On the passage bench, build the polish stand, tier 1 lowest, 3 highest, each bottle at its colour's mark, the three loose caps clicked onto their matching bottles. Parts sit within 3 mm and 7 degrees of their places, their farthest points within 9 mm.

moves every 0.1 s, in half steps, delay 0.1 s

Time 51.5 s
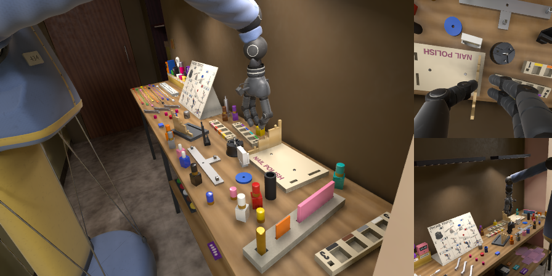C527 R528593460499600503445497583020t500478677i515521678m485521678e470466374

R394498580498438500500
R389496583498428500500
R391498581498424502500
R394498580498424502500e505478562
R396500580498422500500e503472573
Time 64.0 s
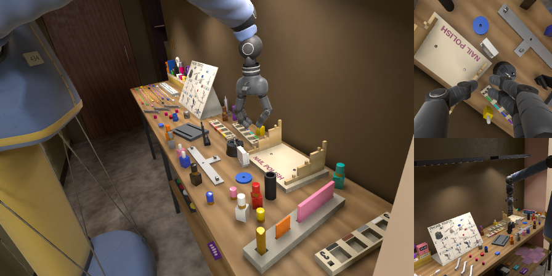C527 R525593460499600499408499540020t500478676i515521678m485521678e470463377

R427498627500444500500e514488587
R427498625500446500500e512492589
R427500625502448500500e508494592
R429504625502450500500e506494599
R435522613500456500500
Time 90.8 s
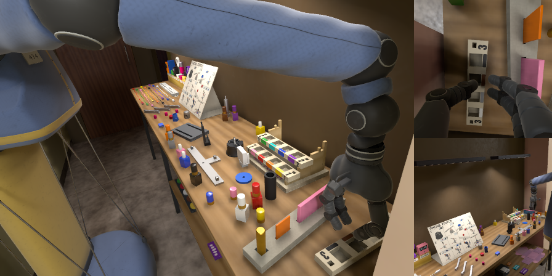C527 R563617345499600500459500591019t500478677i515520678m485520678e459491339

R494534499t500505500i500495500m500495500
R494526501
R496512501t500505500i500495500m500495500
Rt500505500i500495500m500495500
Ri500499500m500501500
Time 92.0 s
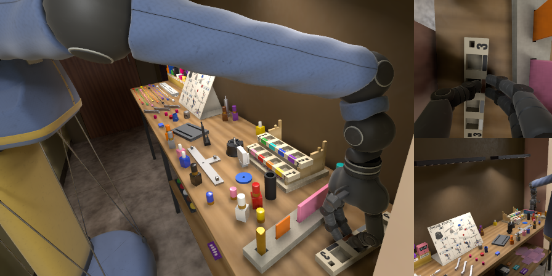C527 R562623345499600499459500591005t500486676i515514678m485514678e460495340

R496472503
R496446503500494500500
R495422505500484500500
R495394515500472500500
R493376532500460500500e502426510
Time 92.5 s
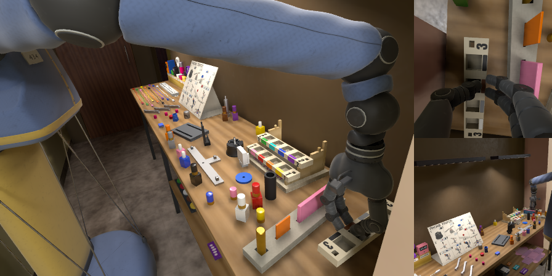C527 R562608346500600499449500586005t500486676i515514678m485514678e458485337

R493380562500448500500
R491398595500438502500
R489434622500432502500
R490462638498428502500
R489486640498426502500
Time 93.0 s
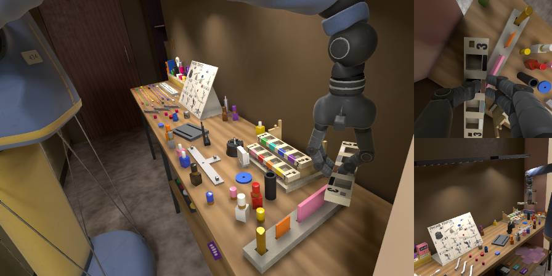C527 R560587370500600499411500547005t500486676i515514678m485514678e459468342

R488494646500424502500e531480572
R487498643502428500500e531482574
R487496645502432500500
R486496639502438500500
R488496636502446500500
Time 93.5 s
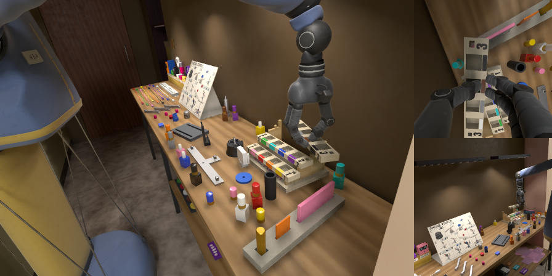C527 R558587407500600499401500484005t500486676i515514678m485514678e465462360

R491504609500462500500
R493514585500474500500
R494528548502484500500
R496532521502488500500e512546510
R496522503
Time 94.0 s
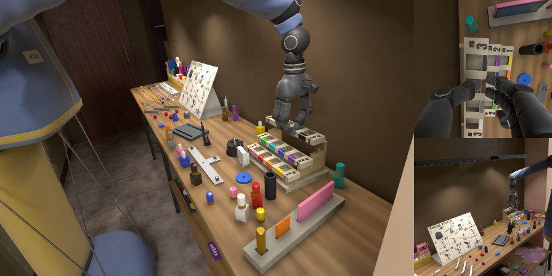C527 R556593426500600499408500461005t500486676i515513678m485514678e469465371

R498508498
hold
hold
R503502504502502500500
R509508503
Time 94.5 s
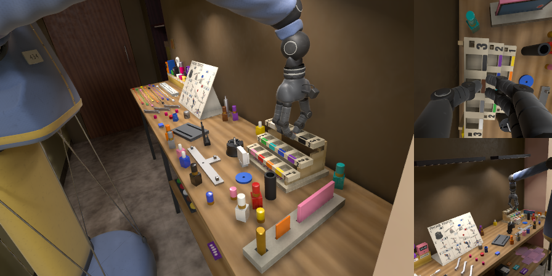C527 R557594426500600500408500461005t500486676i515513678m485514678e470467370

R506508501
hold
hold
hold
hold
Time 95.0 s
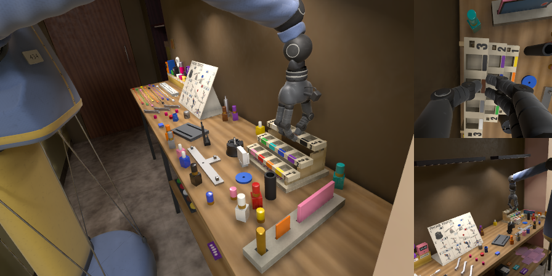C527 R558595426500600501408500462005t500486676i515514678m485514678e470469371

R498498502
R498500502
R498506500
R498512500
R496516501
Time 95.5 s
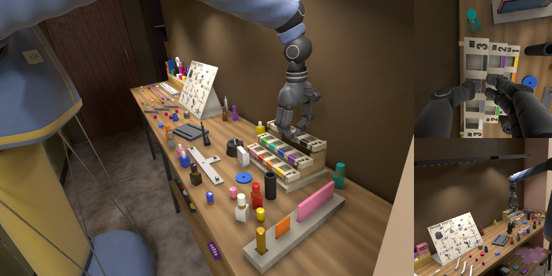C527 R558597426500600501408500462005t500486675i515514678m485514678e470470371

R496516503
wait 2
R496500503
R496498503t500518491i500483493m500483493
Rt500506498i500494498m500494498
R496496503t500499500i500501500m500501500
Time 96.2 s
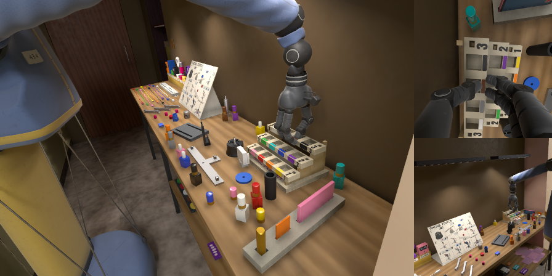C527 R558599426500600501408500462007t500485676i515515678m485515678e471471371

Rt500498500i500502500m500502500
Rt500497500i500503500m500503500
Rt500497500i500504500m500504500
Rt500497500
Rt500497500
hold
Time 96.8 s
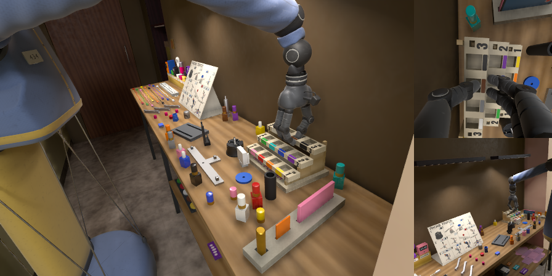C527 R558599426500600501408500462015t500481676i515519678m485519678e471471371

hold
R498494500
R498470500
R496448501t500496501i500504500m500504500
R485448497500502500500t500493501i500506500m500506500
R469466487i500506500
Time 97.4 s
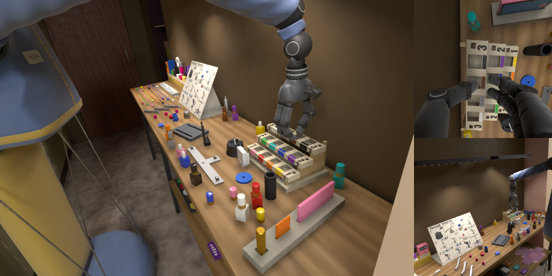C527 R557591425500600501407500462023t500477676i515522678m485523678e469466369

R446486473500502500500t500496500
R425494459500504500500
R405498446500506502500m500501500
R391498438500508502500e453492399
R383498436500508502500e447492398
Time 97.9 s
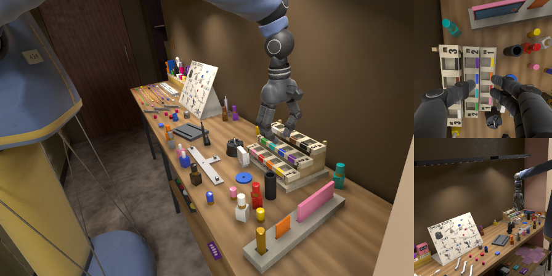C527 R535590412501600501406501467030t500473676i515526678m485526678e460463346

R383498438498508502500
R385504437498510502500
R390514441500510502500
R405534448500508502500e452524427
R424556459498506502500e468532449
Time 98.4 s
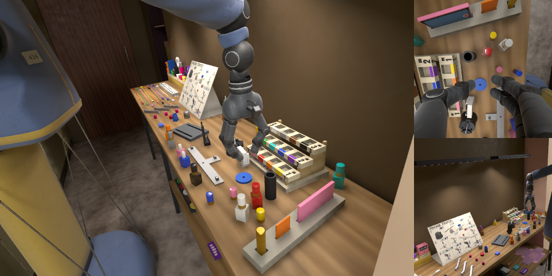C527 R510593398501600500404501474031t500473676i515526678m485526678e444464321

R449572475498504502500e490540475
R469578485500504502500e500544490
R487562494
R494542499500502500500
R498518500
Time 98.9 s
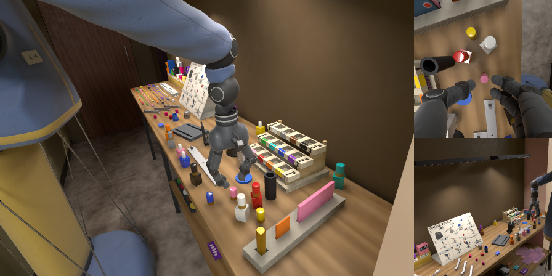C527 R503611393500600500403500477031t500473676i515526678m485526678e444472318

hold
hold
hold
R499508504
R501520506
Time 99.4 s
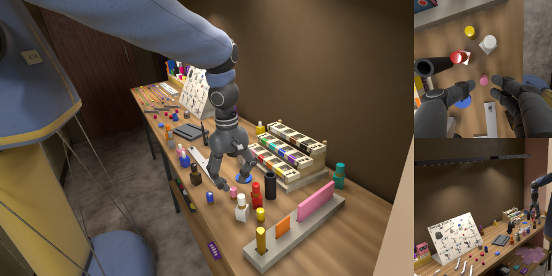C527 R503612393500600500403500477031t500473676i515526678m485526678e444473318

R501530504
R498532502t500504500i500495500m500495500
R498526500t500511500i500487500m500487500
R498516500t500511500
R498508502t500507498i500494498m500494498
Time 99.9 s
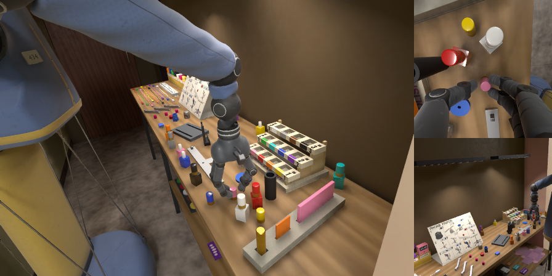C527 R504619394500600500403500477012t500482677i515516679m485516679e446478320

R496502503t500515494i500488495m500489495
Rt500523489i500482492m500482492
Rt500523489i500481492m500482492
Rt500523488i500480491m500481492
hold
hold
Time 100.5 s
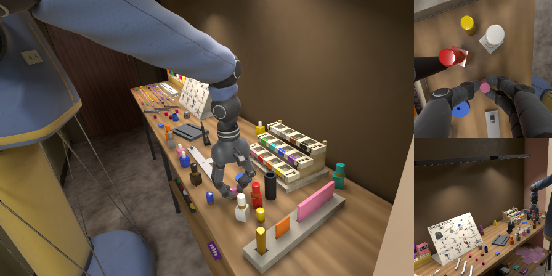C527 R503620394500600500403500477008t500485675i515515677m485514677e446478320

R498486500t500523489m500481492
R498472502
R497448505500500500500e493476495
R492426510e491464496
R482402526e492452501
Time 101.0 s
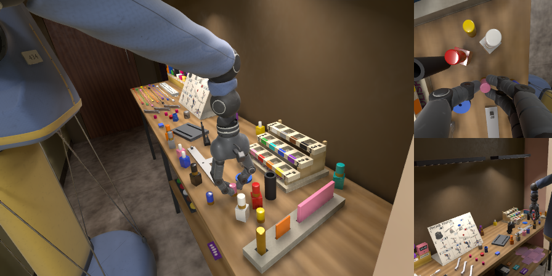C527 R503613394500600500403500477007t500485675i515515677m485515677e444473319

R468392546498498502500e495450505
R450404574e508454523
R434430597499498504500e521464537
R425460613499498504500e536480554
R420484618499498504500e544492563
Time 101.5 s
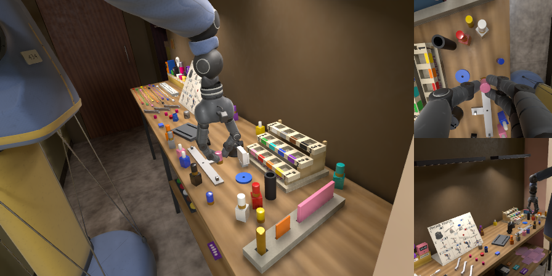C527 R492591411500600499403500475007t500485675i515515677m485515677e447462325

R418496618499498504500e550496572
R418500618501498504500e549500579
R418498620501496504500e550502585
R417500616e549506591
R419498614500498502500e546502595
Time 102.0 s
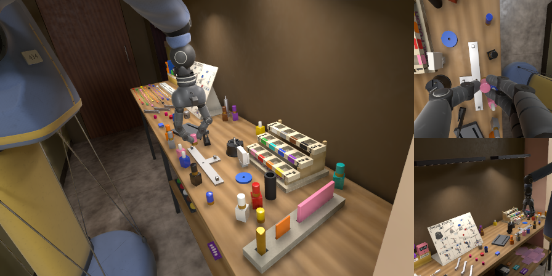C527 R471590441497600498404497473007t500485675i515515677m485514677e460460348

R424504609500498502500
R440524586
R460542558
R477550529500500502500
R490544512
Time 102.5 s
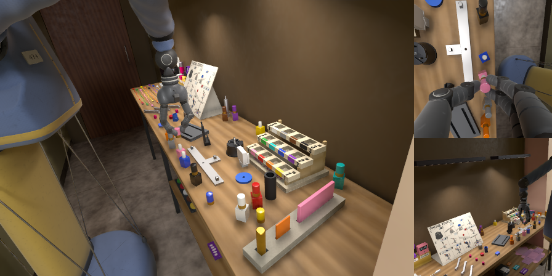C527 R456596463497600498404496472007t500485675i515515677m485514677e469466368

R496526503
hold
hold
hold
R500504502502496500500
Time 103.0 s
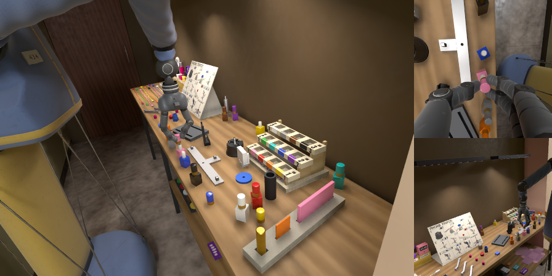C527 R456601463496600498404496472007t500485675i515515677m485514677e469469368

R504508501502494500500
R502506500502496500500
R500500502
hold
R496498503
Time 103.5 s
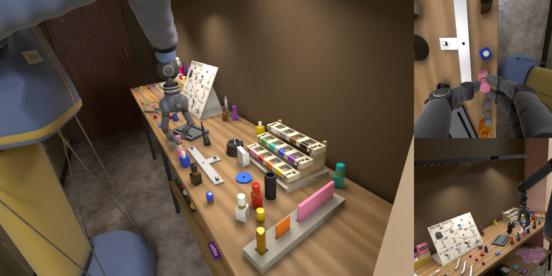C527 R457602463496600500405496469007t500485675i515515677m485514677e469470367

hold
hold
hold
R498498500
Re499496496
hold
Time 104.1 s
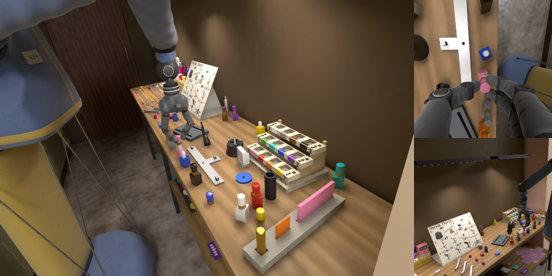C527 R456603463496600500405496469007t500485675i515515677m485514677e469470367

R498498502
hold
hold
R498500502
R498506502
R496516503
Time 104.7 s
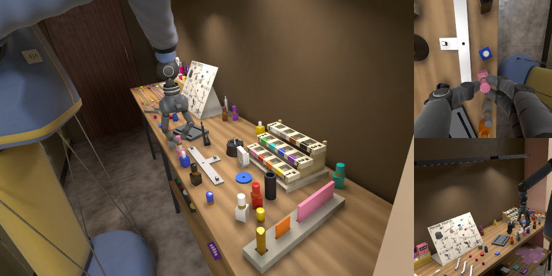C527 R457603463496600500405496469007t500485675i515515677m485514677e469470367

R496522503
R498524500
R498522500
R498522500
R498522502
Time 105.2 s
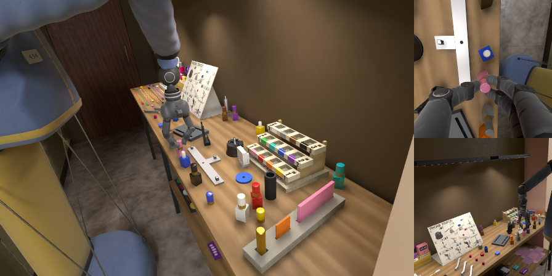C527 R456609463496600500405496469007t500485675i515515677m485514677e470474368

R498530500
R498532500
hold
hold
hold
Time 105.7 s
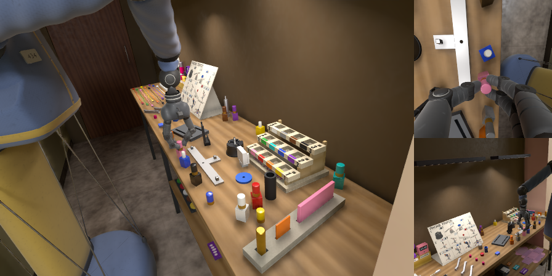C527 R457610463496600500405496469006t500486674i515516676m485515677e470476368

R496516499
R494506499
R496498501e499496494
R496490501e497490496
R496484501
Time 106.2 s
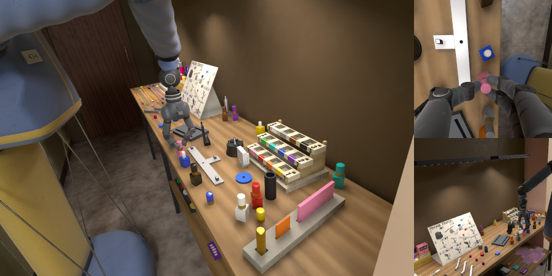C527 R457609463496600500405496469007t500486674i515516677m485515677e470474368

R494478501
R496480503
hold
hold
hold
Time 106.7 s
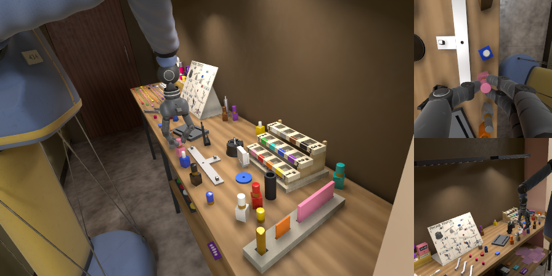C527 R456606463496600500405496469007t500486675i515516677m485515677e470472368

hold
R498486500
R498470500500498500500
R500450502500494500500
R506434501500488500500
